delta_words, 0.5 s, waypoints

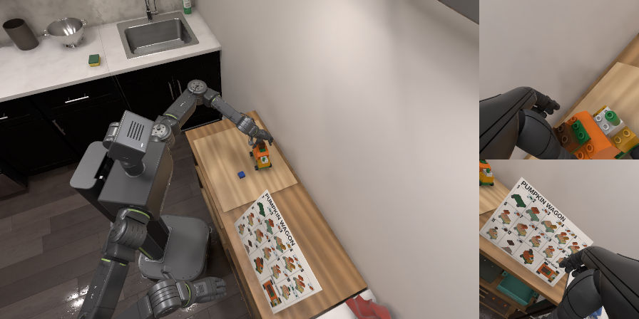R -85 916 111, 0 100 0, 95 0 32, 81, tips 13 -10 103, 18 89 104, 3 90 105, -11 90 102, -24 88 86. L 144 1095 816, 0 100 0, -96 0 -27, 81, tips 12 9 104, 17 -86 105, 3 -88 105, -10 -88 102, -24 -87 86. Base. Camera 2068, 2 83 55, 100 -2 0

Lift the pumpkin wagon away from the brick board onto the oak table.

R right 0t500500500 L down 37 away 2 close 8t500493501i500503499m500506500r500506500l500505503 B500500500
